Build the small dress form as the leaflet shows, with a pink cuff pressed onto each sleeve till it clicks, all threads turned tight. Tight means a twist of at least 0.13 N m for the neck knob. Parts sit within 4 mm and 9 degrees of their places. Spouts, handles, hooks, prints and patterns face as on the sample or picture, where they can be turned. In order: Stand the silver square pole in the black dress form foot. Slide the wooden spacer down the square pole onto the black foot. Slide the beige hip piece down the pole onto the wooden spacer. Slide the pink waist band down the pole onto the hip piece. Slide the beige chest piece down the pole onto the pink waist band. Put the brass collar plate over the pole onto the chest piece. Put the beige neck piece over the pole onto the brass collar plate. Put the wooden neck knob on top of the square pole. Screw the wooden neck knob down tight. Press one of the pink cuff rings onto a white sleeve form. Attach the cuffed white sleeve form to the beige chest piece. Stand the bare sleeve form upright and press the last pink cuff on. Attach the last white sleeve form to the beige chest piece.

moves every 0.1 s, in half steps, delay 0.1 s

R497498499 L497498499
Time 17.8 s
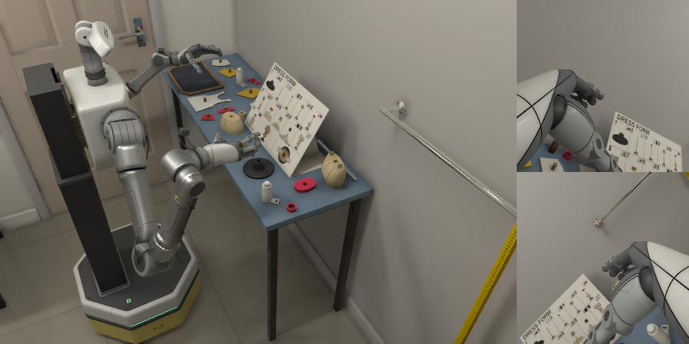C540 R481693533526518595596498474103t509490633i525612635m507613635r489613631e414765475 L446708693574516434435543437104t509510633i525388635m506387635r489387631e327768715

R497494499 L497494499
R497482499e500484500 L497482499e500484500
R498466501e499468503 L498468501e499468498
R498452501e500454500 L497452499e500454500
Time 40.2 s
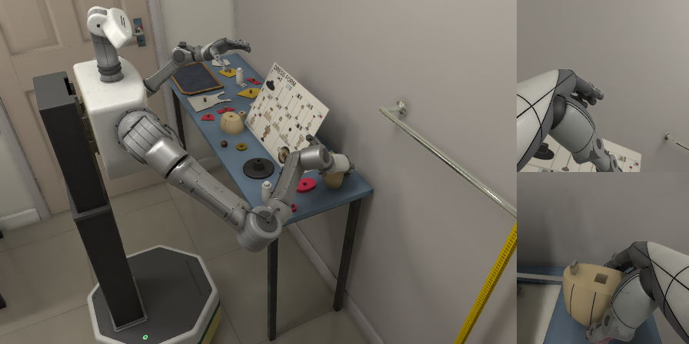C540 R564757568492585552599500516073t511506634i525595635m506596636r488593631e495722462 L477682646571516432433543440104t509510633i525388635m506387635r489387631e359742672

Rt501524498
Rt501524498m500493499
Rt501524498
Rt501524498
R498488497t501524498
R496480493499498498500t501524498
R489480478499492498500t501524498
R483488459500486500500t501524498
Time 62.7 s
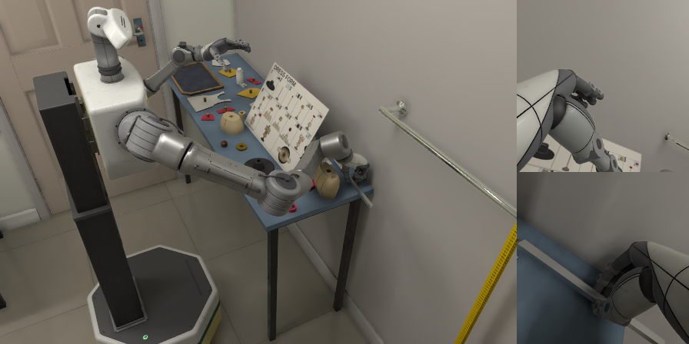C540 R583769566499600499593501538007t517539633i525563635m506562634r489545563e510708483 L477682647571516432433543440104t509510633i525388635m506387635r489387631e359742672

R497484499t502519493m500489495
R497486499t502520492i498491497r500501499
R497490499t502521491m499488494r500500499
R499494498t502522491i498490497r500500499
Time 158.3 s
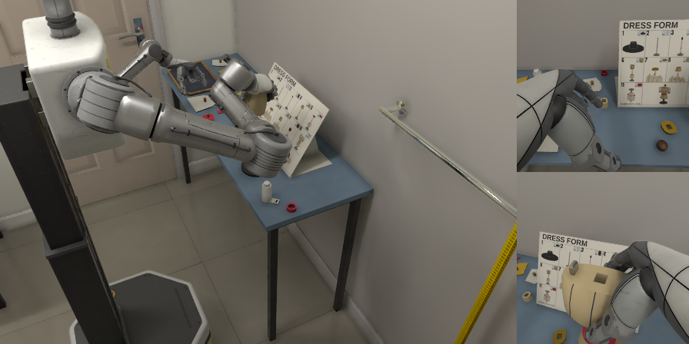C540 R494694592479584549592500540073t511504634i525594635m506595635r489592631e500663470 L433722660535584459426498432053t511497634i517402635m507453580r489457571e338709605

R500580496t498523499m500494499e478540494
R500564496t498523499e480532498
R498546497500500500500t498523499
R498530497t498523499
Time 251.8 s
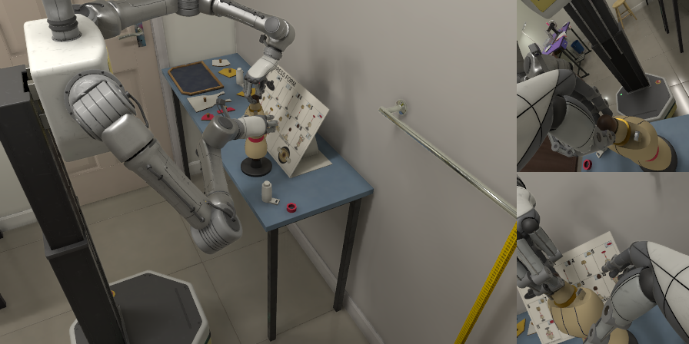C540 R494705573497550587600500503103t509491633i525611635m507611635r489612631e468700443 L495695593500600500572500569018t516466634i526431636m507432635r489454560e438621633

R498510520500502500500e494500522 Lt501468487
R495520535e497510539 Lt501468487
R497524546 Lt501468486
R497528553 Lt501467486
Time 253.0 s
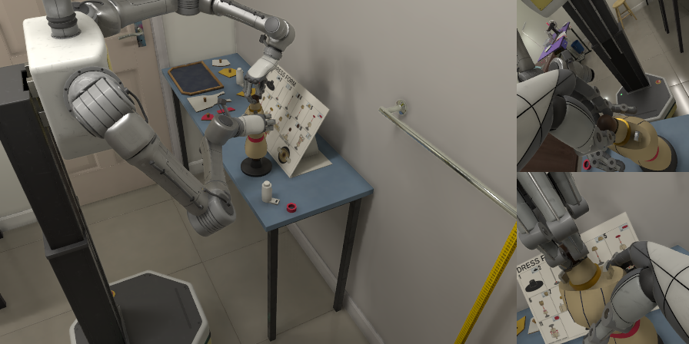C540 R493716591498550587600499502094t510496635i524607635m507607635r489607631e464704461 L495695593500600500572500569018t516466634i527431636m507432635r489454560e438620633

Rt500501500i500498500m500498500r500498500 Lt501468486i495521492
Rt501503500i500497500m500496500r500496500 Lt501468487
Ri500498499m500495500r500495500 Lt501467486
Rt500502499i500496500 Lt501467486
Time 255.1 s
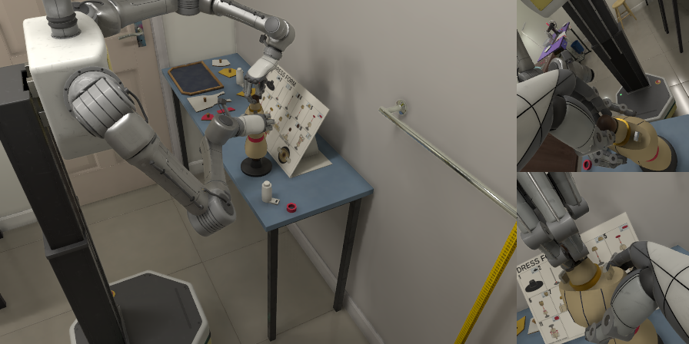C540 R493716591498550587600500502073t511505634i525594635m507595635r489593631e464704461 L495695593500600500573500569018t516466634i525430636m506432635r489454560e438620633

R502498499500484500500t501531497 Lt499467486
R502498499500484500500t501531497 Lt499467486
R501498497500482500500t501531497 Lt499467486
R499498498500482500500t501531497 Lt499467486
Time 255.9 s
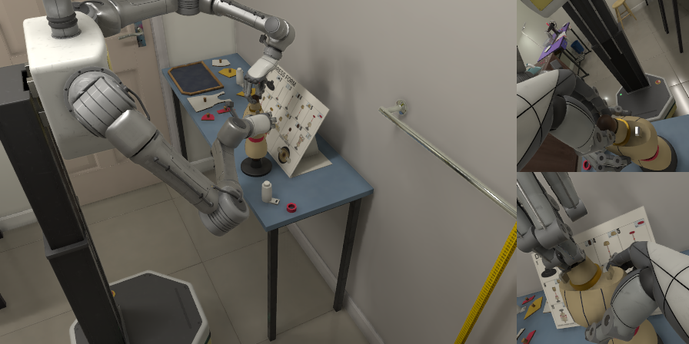C540 R494716591480550584597500523073t511505634i525594635m507595635r489593631e473697455 L495695593500600500573500569018t516466634i525430636m506432635r489454560e438620633

R497498499500498500500t501530497 Lt498467486
Rt501530497 Lt498467486
Rt500530497 Lt498467486
R499498498500492500500t500530497e518484499 Lt498467486
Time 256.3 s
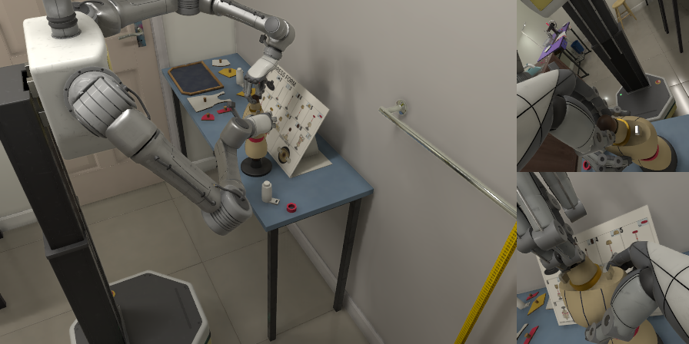C540 R494716591478550584597500526073t511505634i525594635m507595635r489593631e474696455 L495695593500600500573500569018t516466634i525430636m506432635r489454560e438620633

R501498497500484500500t500530497e534470494 Lt498467486
R502498499500478500500t500530497 Lt498467486
R502498499500476500500t500530497 Lt498467486
R501498497500482500500t500530497 Lt498467486
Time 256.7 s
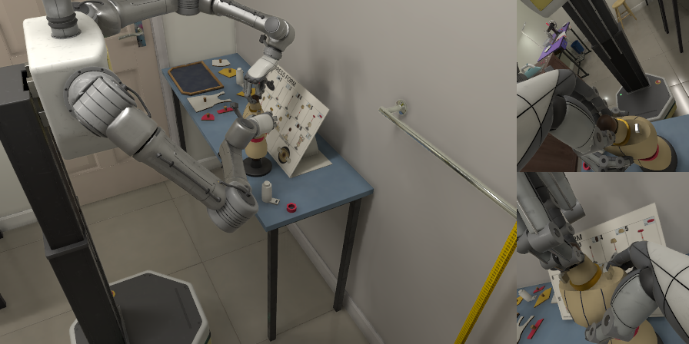C540 R494716591470550581594500535073t511505634i525594635m507595635r489593631e479691454 L495695593500600500573500569018t516466634i525430636m506432635r489454560e438620633

Rt500530497 Lt497467486
Rt500530497 Lt497467486
Rt500530497 Lt497467486
Rt500530497 Lt497467486
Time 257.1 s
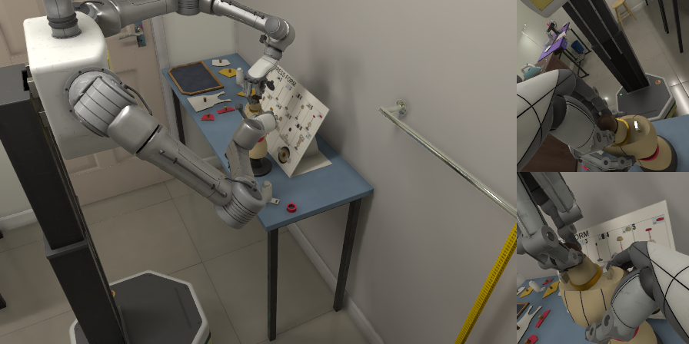C540 R494716591463550578591500542073t511505634i525594635m507595635r489593631e483688453 L495695593500600500573501569018t516466634i525430636m506432635r489454560e438620633

R497498499t500530497 Lt497467486
Rt500530497 Lt497467486
Rt500530497 Lt497467486
Rt500530497 Lt497467486
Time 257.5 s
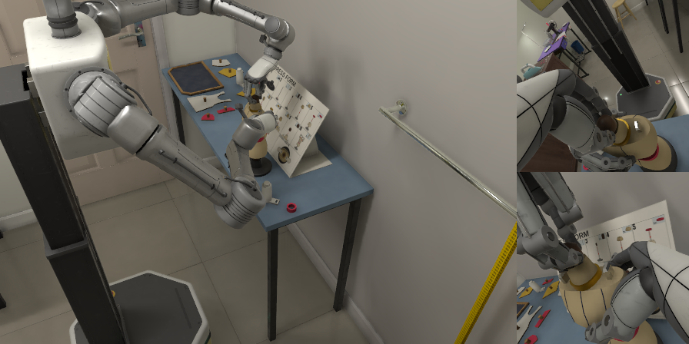C540 R494716591463550578591500542073t511505634i525594635m507595635r489593631e483688453 L495695593500600500573500569018t516466634i525430636m506432635r489454560e438620633

Rt500530497 Lt497467486
Rt500530497 Lt496467486
Rt500530497 Lt496467486
Rt500530497 Lt496467486
Rt499530497 Lt496467486
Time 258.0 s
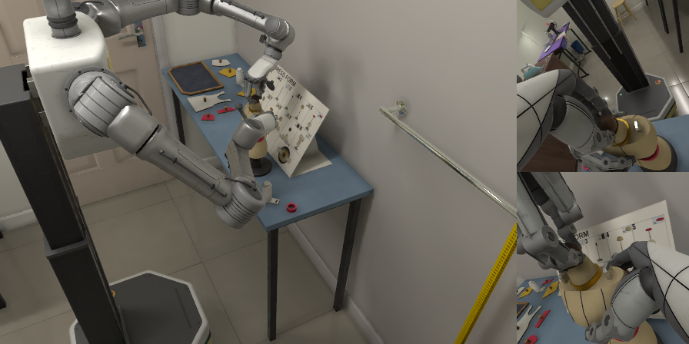C540 R494716591464550578591500542073t511505634i525594635m507595635r489593631e483688453 L495695593500600500573500569018t516466634i525430636m506432635r489454560e438620633

Rt499530497 Lt496467486
Rt499530497 Lt496467486
Rt499530497 Lt496467486
Rt499530497 Lt496467486
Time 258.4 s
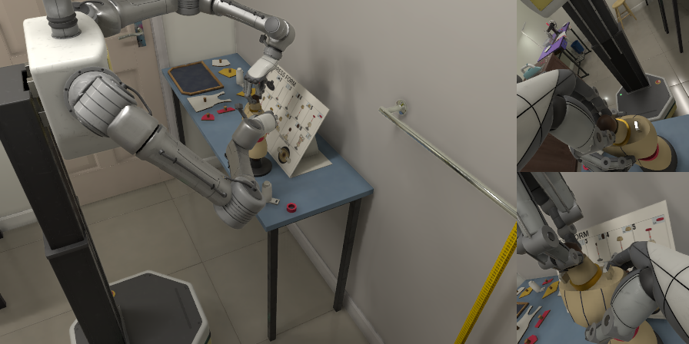C540 R494716591464550578591500542073t511505634i525594635m507595635r489593631e483688453 L495695593500600500573500569018t516466634i525430636m506432635r489454560e438620633

Rt499530497 Lt496467486
Rt499530497 Lt496467486
Rt499530497 Lt495467486
Rt499530497 Lt495467486
Rt499530497 Lt495467486
Rt499530497r501495500 Lt495467486
Rt499530497 Lt495467486
Rt499530497 Lt495467486
Rt499530497 Lt495467486
Rt499530497 Lt495467486
Rt499530497 Lt495467486
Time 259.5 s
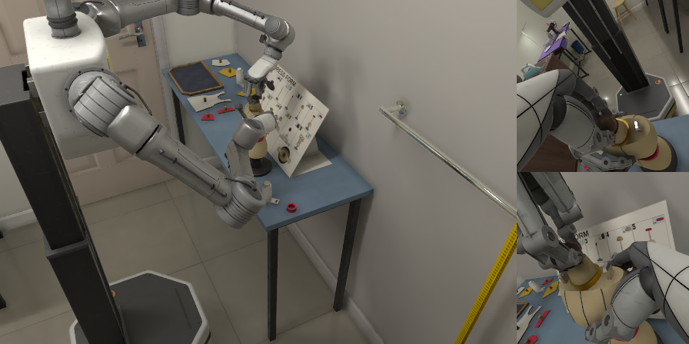C540 R494716591464550578591500542073t511505634i525594635m507595635r489593631e483688453 L495695593500600500573500569018t516466634i525430636m506432635r489454560e438620633

Rt499530497 Lt494467486
Rt499530497 Lt494467486
Rt499530497 Lt494467486
Rt499530497 Lt494467486
Rt499530497 Lt494467486
Rt499530497 Lt494467486
Rt499530497 Lt494467486
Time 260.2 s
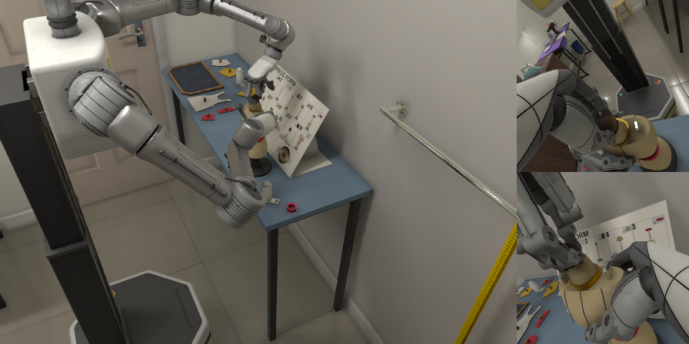C540 R494716591464550578591500542073t511505634i525594635m507595635r489593631e483688453 L495695593500600500573500569018t516466634i525430636m506432635r489454560e438620633

Rt499530497 Lt494467486
Rt499530497 Lt494467486
Rt499530497 Lt493467486
Rt499530497 Lt493467486
Rt499530497 Lt493467486
Rt499530497 Lt493467486
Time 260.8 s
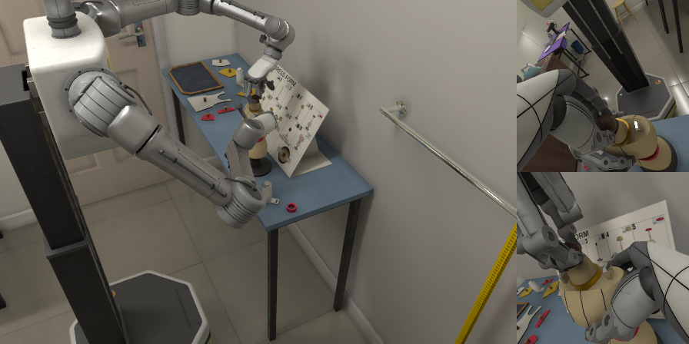C540 R494716591464550578591500542073t511505634i525594635m507595635r489593631e483688453 L495695593500600500573500569018t516466634i525430636m506432635r489454560e438620633

Rt498530497 Lt493467486
Rt498530497 Lt493467486
Rt498530497 Lt493468486
Rt498530497 Lt493468486
Rt498530497 Lt493467486
Rt498530497 Lt493467485i497522491
Rt498530497 Lt493467485
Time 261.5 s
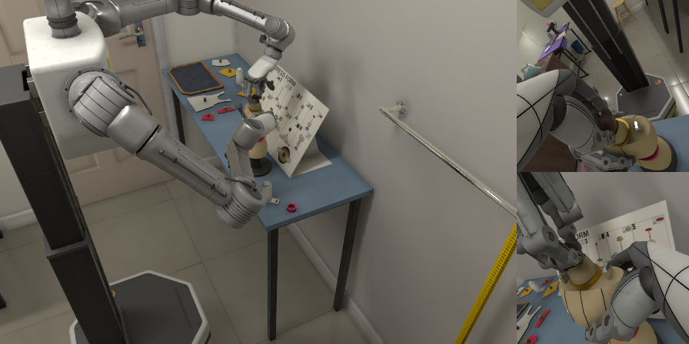C540 R494716591464550578591500542073t511505634i525594635m507595635r489593631e483688453 L495695593500600500573500569018t516466634i525431635m506433635r489454560e438620633

Rt498530497 Lt493466485
Rt498530497 Lt493464484i497523491m500515493
Rt498530497 Lt493463483i497524491m500516493
Rt498530497 Lt493463483
Rt498530497 Lt493463483m499515493
Rt498530497 Lt493464483
Rt498530497 Lt493464484i496523491
Rt498530497 Lt493465484
Rt498530497 L497496499500510500500t493465484
Rt498530497 L496496498500522500500t493465484
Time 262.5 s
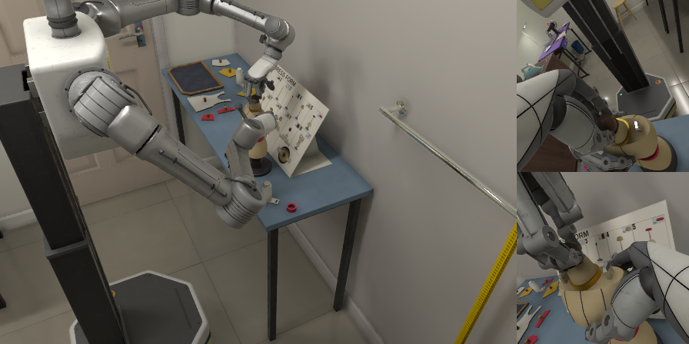C540 R494716591464550578591500542073t511505634i525594635m507595635r489593631e483688453 L495695593500600500573501569018t516466634i525431636m506433635r489454560e438620633

Rt498530497 L498496497502530499500t493464484
Rt498531497 L498496497502534499500t493464484
Rt498531497 L499496498500528500500t493464484m500516493
Rt498530497 Lt493464484
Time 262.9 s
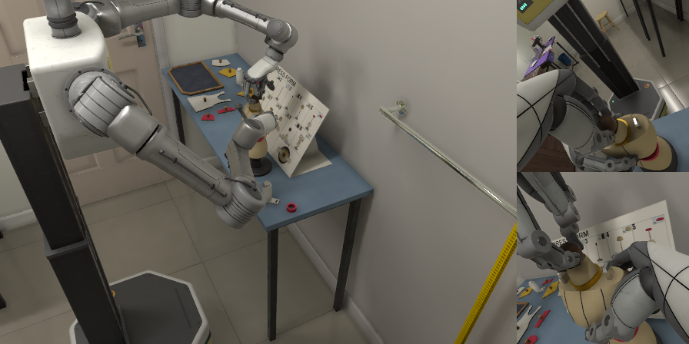C540 R494716591464550578591500542073t511505634i525593635m507595635r489593632e483688453 L495695593500600500584500554018t516466634i525430636m506433635r489454560e440621630

Rt498530497 Lt493464484
Rt498530497 Lt493464484
Rt498530497 Lt493465484m500515493
Rt498530497 Lt493465484
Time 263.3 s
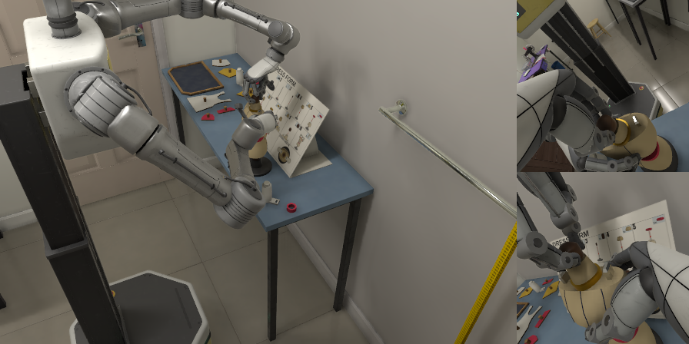C540 R494716591464550578591500542073t511505634i525593635m507595635r489593632e483688453 L495695593499600499587501549018t516466634i525430636m506433635r489454560e441621629

R498498497t498530497 Lt493465484
Rt498530497 Lt493465484
Rt498530497 Lt493465484
Rt498530497 Lt493465484
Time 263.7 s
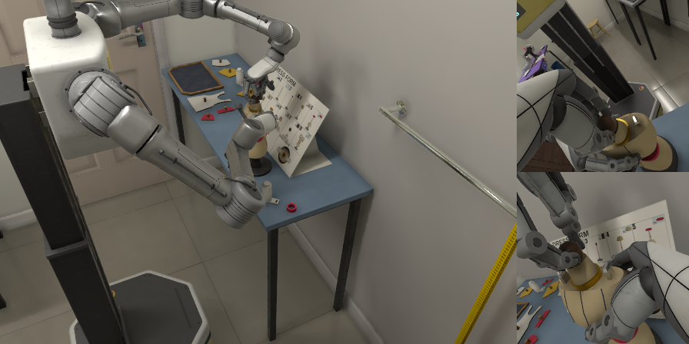C540 R494716591464550578591500542073t511505634i525594635m507595635r489593632e483688453 L495695593499600500587501549018t516466634i525430636m506433635r489454560e441621629

Rt498530497 L497498499t493465484
Rt498530497 Lt493465484
Rt498530497 Lt493465484
Rt498530497 Lt493465484
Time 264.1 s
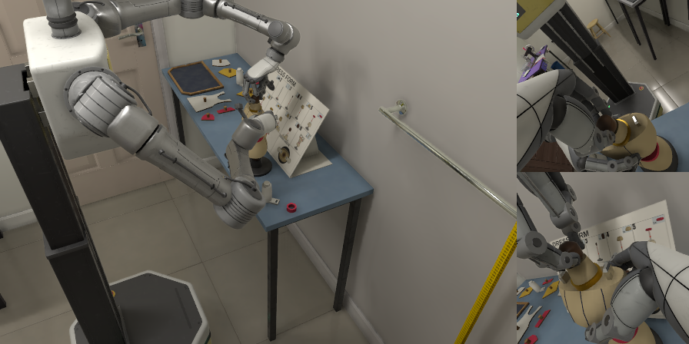C540 R494716591464550578591500542073t511505634i525594635m507595635r489593632e483688453 L495695593499600500587501549018t516466634i525431636m506433635r489454560e441621629

Rt498530497 Lt493465484
Rt498530497 Lt493465484
Rt498530497 Lt493465484
Rt498530497 Lt493465484
Rt498530497 Lt493464484
Rt498530497 Lt493464484
Rt498530497 Lt493465484
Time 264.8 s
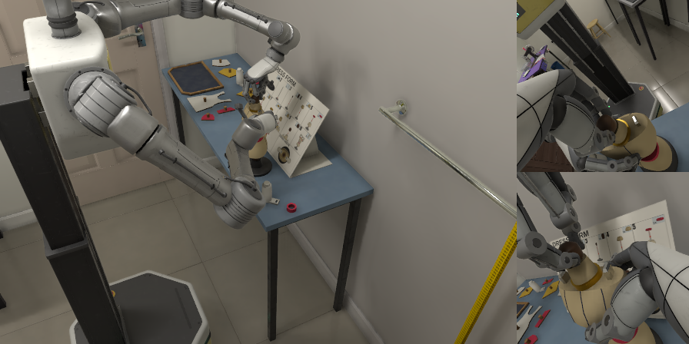C540 R494716591464550578591500542073t511505634i525594635m507595635r489593632e483688453 L495695593499600500587501549018t516466634i525431636m506433635r489454560e441621629

Rt498530497 Lt493465484
Rt498530497r500495499 Lt493465484
Rt498530497 Lt493465484
Rt498530497 Lt493464484
Rt498530497 Lt493464484
Rt498530497 Lt493465484
Rt498530497 Lt493465484
Rt498530497 Lt493465484
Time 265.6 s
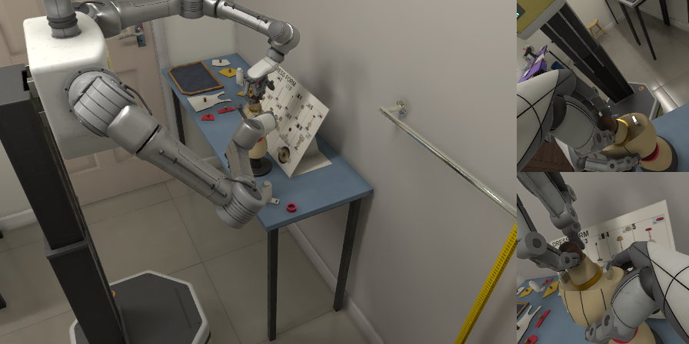C540 R494716591464550578591500542073t511505634i525594635m507595635r489593631e483688453 L495695593499600500587501549018t516466634i525431636m506433635r489454560e441621629

Rt498530497 Lt493465484
Rt498530497 Lt493464484
Rt498530497 Lt493464484
Rt498530497 Lt493465484
Rt498530497 Lt493465484
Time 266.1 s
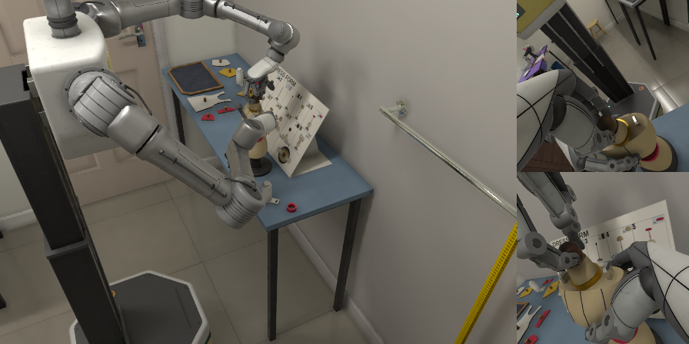C540 R494716591464550578591500542073t511505634i525594635m507595635r489593631e483688453 L495695593499600500587501549018t516466634i525431636m506433635r489454560e441621629

Rt498530497 Lt493465484
Rt498530497 Lt493465484
Rt498530497 Lt493464484
Rt498530497 Lt493464484
Rt498530497 Lt493465484
Rt498530497 Lt493465484
Rt498530497 Lt493465484
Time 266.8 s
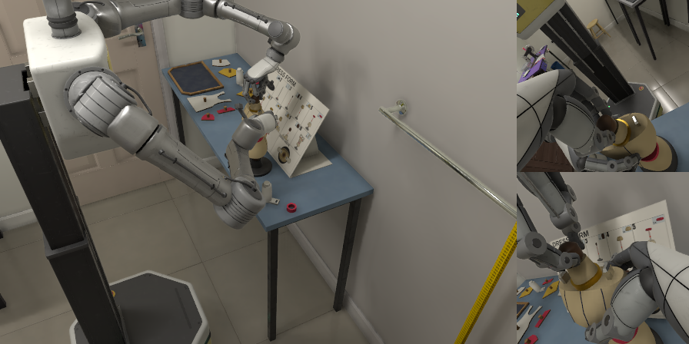C540 R494716591463550578591500542073t511505634i525594635m507595635r489593631e483688453 L495695593499600500587501549018t516466634i525431636m506433635r489454560e441621629

Rt498530497 Lt493465484
Rt498530497 Lt493464484
Rt498530497 Lt493464484
Rt498530497r500495500 Lt493465484
Rt498530497 L497498499502508499500t493465484
Rt498530497 L497498499502518499500t493465484
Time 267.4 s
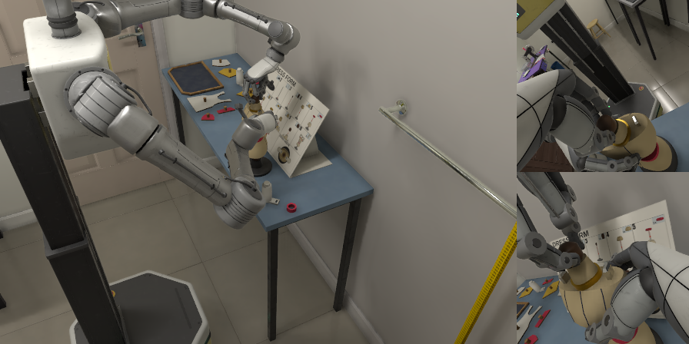C540 R494716591463550578591500542073t511505634i525593635m507595635r489593631e483688453 L495695593499600500587501549018t516466634i525431636m506433635r489454560e441621629

Rt498530497 L497498499500526500500t493465484e516496479
Rt498530497 L497498499500528500500t493465484
Rt498530497 L499498498502522499500t493464484m500516493
Rt498530497 L499498498501512497500t493464483i498525490
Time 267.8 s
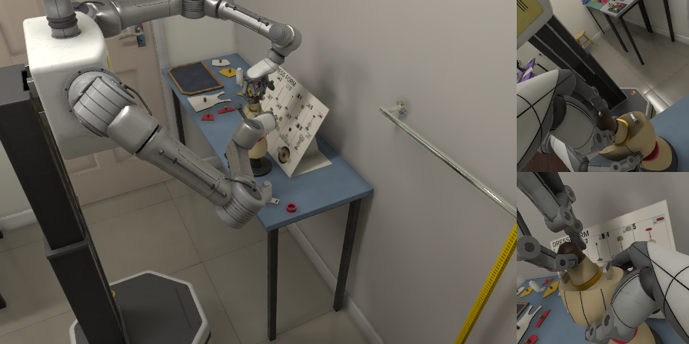C540 R494716591463550578591500542073t511505634i525593635m507595635r489593631e483688453 L495695593499600500594501535018t516466634i525430636m506433635r489454560e443620626

Rt497530497 Lt493464483m500516492
Rt497530497 Lt493464483i496524490
Rt497530497 L497496499500502500500t493465485i494522492m500515493
Rt497530497 L497496499t493466485i494521492
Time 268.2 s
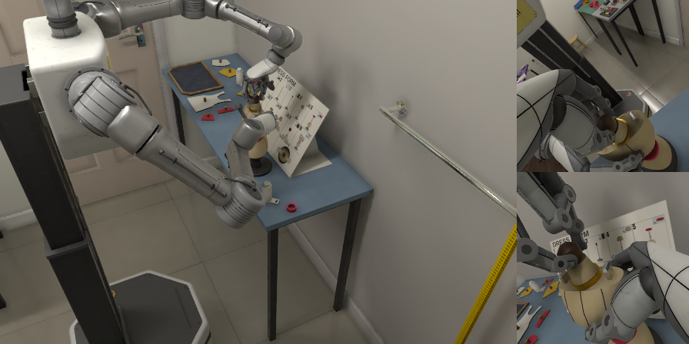C540 R494716591464550578591500542073t511505634i525593635m507595635r489593631e483688453 L495695593500600500595500530017t516466634i528432635m506433635r489454560e444620626

Rt497530497 Lt493466485
Rt497530497 Lt492466485
Rt497530497 Lt492467486
Rt497530497 Lt492467486m500514494
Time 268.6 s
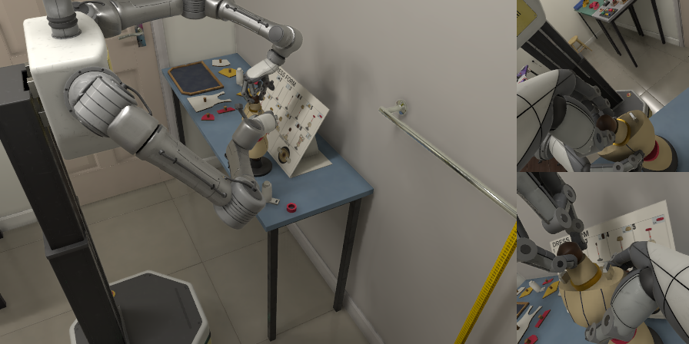C540 R494716591464550578591500542073t511505634i525593635m507595635r489593631e483688453 L495695593499600500595501530017t516466634i528432635m506433635r489454560e444620626

Rt497530497 Lt492468486
Rt497530497 Lt492468487
Rt497530497 L497498499500504500500t492469487i494520492
Rt497530497 L497498499500514500500t492469487
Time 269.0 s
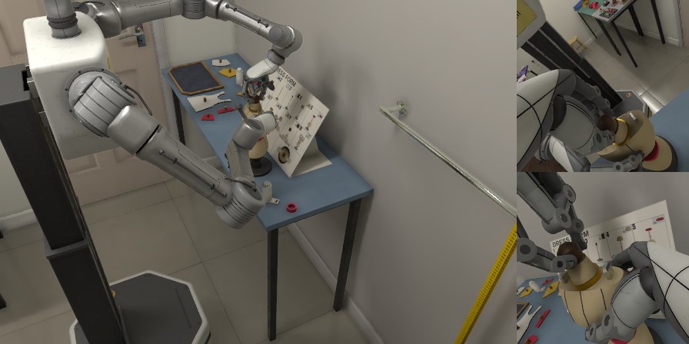C540 R494716591463550578591500542073t511505634i525594635m507595635r489593631e483688453 L495695593499600500595501530017t516466634i528432635m506433635r489454560e444620626

Rt497530497 L497498499502524499500t492469487m500513494
Rt497530497 L497498499502528499500t492467486i496522491m500514493e516486479
Rt497530497 L497498499500526500500t493466485m500515493e516478476
Rt497530497 L499496498500516500500t493466485i496523491
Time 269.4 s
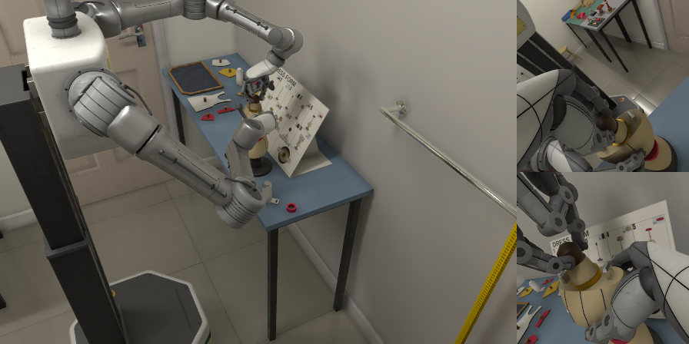C540 R494716591463550578591500542073t511505634i525594635m507595635r489593631e483688453 L495695593499600500599501516018t516466634i527431636m506433635r489454560e445619624

Rt497530497m500490500 Lt493466485
Rt497530497 Lt493466485
Rt497530497 Lt493466485
Rt497530497 Lt493467486
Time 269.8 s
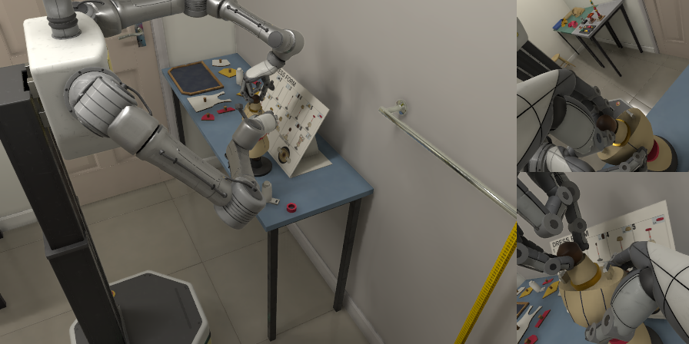C540 R494716591463550578591500542073t511505634i525594635m507595636r489593631e483688453 L495695593499600500600501509017t516466634i528432635m506433635r489454560e446617622

Rt497530497m500490499 Lt492467486
Rt497530497 Lt492467486
Rt497530497 Lt492467486m500514494
Rt497530497 Lt492467486
Rt497530497 Lt492467486
Rt497530497 Lt492467486
Rt497530497 Lt492468486
Rt497530497 Lt492468487
Rt497530497 Lt492468487
Rt497530497 Lt492468487
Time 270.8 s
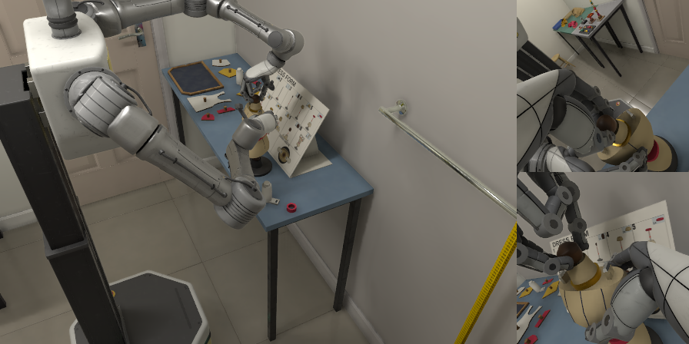C540 R494716591464550578591500542073t511505634i525594635m507595636r489593631e483688453 L495695593499600500600501509018t516466634i528432635m507433635r489454560e446617623

Rt497530497 Lt492468487
Rt497530497 Lt492468487i494522491
Rt497530497 Lt492468487
Rt497530497 Lt492468487
Rt497530497 L497498499t493467486
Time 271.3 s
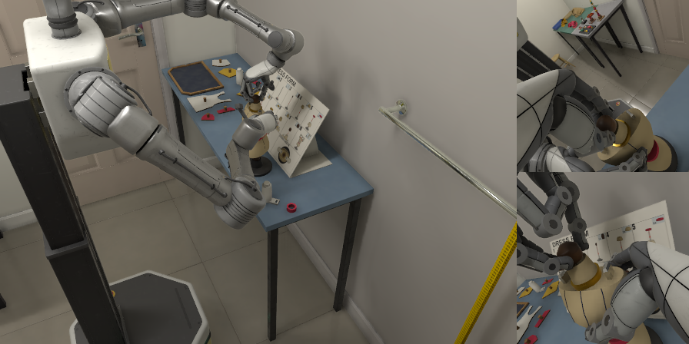C540 R494716591464550578591500542073t511505634i525594635m507595636r489593631e483688453 L495695593499600500600501509018t516467634i526432635m506433635r489454560e446617623

Rt497530497 Lt493466486
Rt497530497 Lt493466485m500514493
Rt497530497 Lt493466485i496523490
Rt497530497 Lt493466485
Rt497530497 Lt493466485
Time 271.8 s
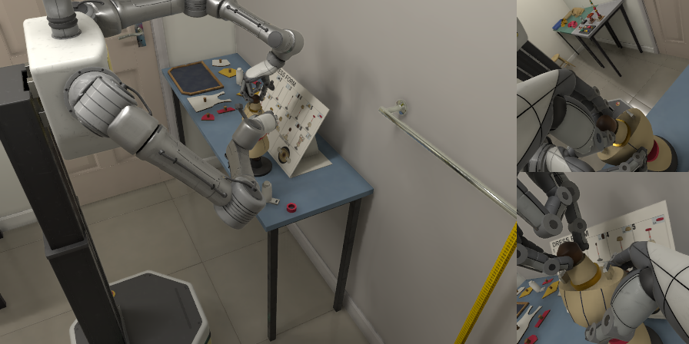C540 R494716591464550578591500542073t511505634i525594635m507595636r489593631e483688453 L495695593499600500600501509018t516466634i527432635m507433634r489454560e446617623

Rt497530497 Lt493465485i494523490
Rt497530497 Lt493465485
Rt497530497 Lt493465485
Rt497530497 Lt494464484i497524490m500515493
Rt497530497 Lt494463483i497525490m500516493
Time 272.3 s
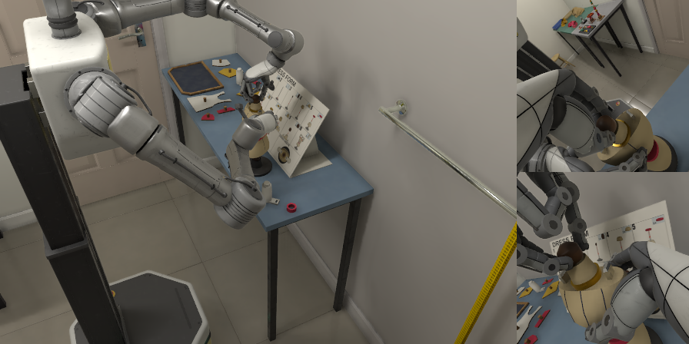C540 R494716591464550578591500542073t511505634i525594635m507595636r489593631e483688453 L495695593499600500600501509018t516467634i525431635m507433634r489454560e446617623

Rt497530497 Lt494462483
Rt497530497 Lt494463483m499515493
Rt497530497 Lt494464483
Rt497530497 Lt494464484i496524490
Rt497530497 Lt493465484
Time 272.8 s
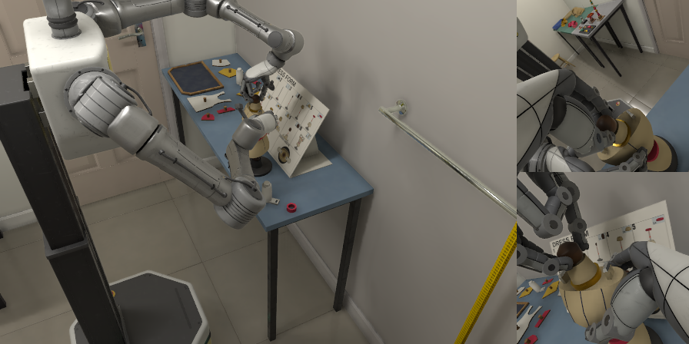C540 R494716591463550578591500542073t511505634i525594636m507595636r489593631e483688453 L495695593499600500600501509018t516466634i526432635m507433635r489454560e446617623

Rt497530497 Lt493465485
Rt497530497 Lt493465485
Rt497530497 Lt493465485
Rt497530497 Lt493465485
Rt497530497 Lt493465485
Rt497530497 Lt493465485
Rt497530497 Lt493465485
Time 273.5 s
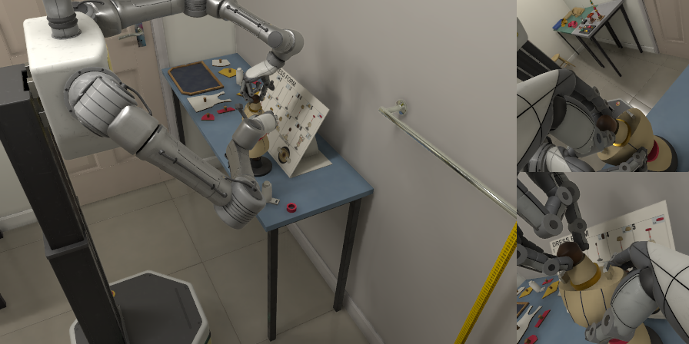C540 R494716591464550578591500542073t511505634i525594636m507595636r489593631e483688453 L495695593499600500600501509018t516466634i526432635m507433635r489454560e446617623

Rt497530497 Lt493465485
Rt497530497 Lt493465485
Rt497530497 Lt493465485
Rt497530497 Lt493465485
Rt497530497 Lt493465485
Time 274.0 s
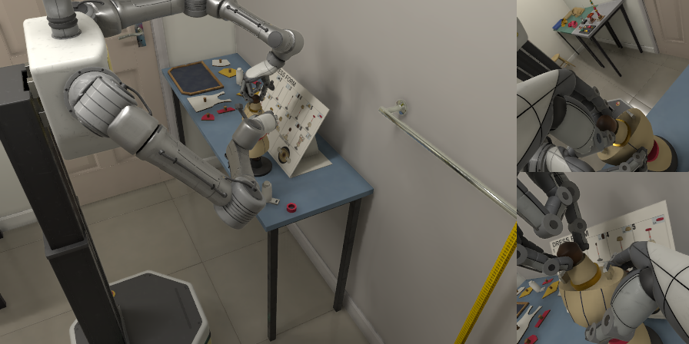C540 R494716591464550578591500542073t511505634i525594636m507595636r489593631e483688453 L495695593499600500600501509018t516466634i526432635m507433635r489454560e446617623

Rt497530497 Lt493465485
Rt497530497 Lt493465485
Rt497530497 Lt493465485
Rt497530497 Lt493465485
Rt497530497 Lt493465485
Rt497530497 Lt493465485
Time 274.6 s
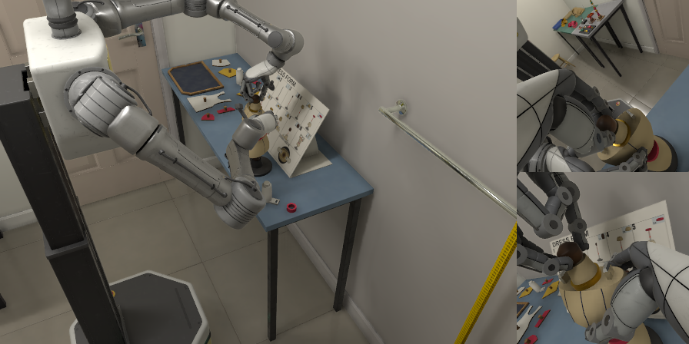C540 R494716591464550578591500542073t511505634i525594636m507595636r489593631e483688453 L495695593499600500600501509018t516466634i526432635m507433635r489454560e446617623

Rt497530497 Lt493465485
Rt497530497 Lt493465485
Rt497530497 Lt493465485
Rt497530497 Lt493465485
Rt497530497 Lt493465485
Rt497530497 Lt493465485
Rt496530497 Lt493465485
Rt496530497 Lt493465485
Rt496530497 Lt493465485
Rt496530497 Lt493465485
Rt496530497 Lt493465485
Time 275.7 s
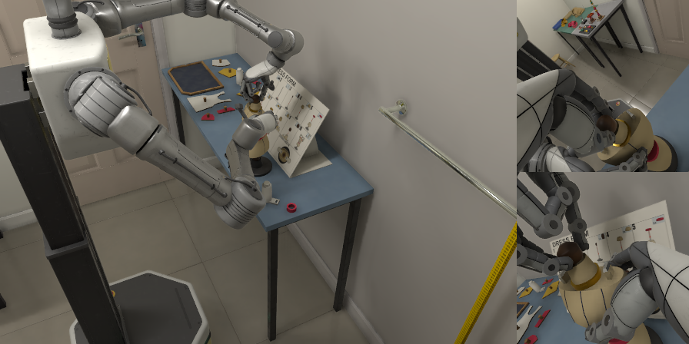C540 R494716591464550578591500542073t511505634i525594636m507595636r489593631e483688453 L495695593499600500600501509018t516466634i526432635m507433635r489454560e446617623

Rt496530497 Lt493465485
Rt496530497 Lt493465485
Rt496530497 Lt493465485
Rt496530497 Lt493465485
Rt496530497 Lt493465485
Rt496530497 Lt493465485
Rt496530497 Lt493465485
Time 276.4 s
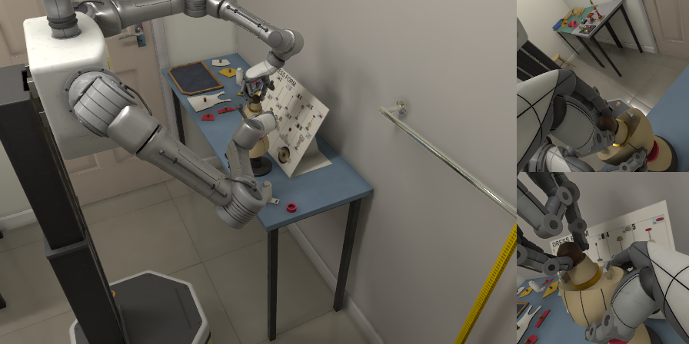C540 R494716591464550578591500542073t511505634i525594636m507595636r489593631e483688453 L495695593499600500600501509018t516466634i526432635m507433635r489454560e446617623

Rt496530497 Lt493465485
Rt496530496m500489498 Lt493465485
Rt496530496 Lt494465485
Rt496530497 Lt494465485
Rt496530497 Lt494465485
Rt496530497 Lt494465485
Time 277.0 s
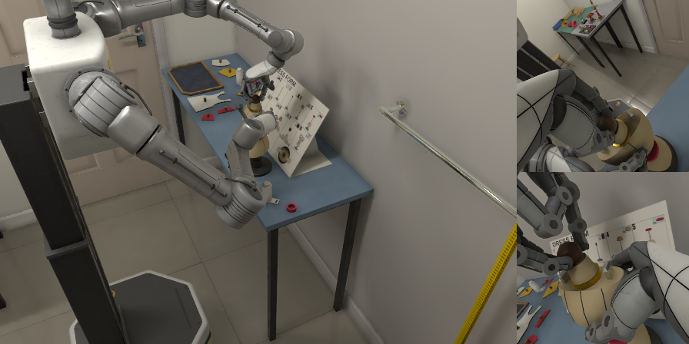C540 R494716591464550578591500542073t511505634i525594636m507595635r489593631e483688453 L495695593499600500600501509018t516466634i526432635m507433635r489454560e446617623

Rt496530497 Lt494465485
Rt496530497 Lt494465485
Rt496530497 Lt494465485
Rt496530497 Lt494465485
Rt496530497 Lt494465485
Rt496530497 Lt494465485
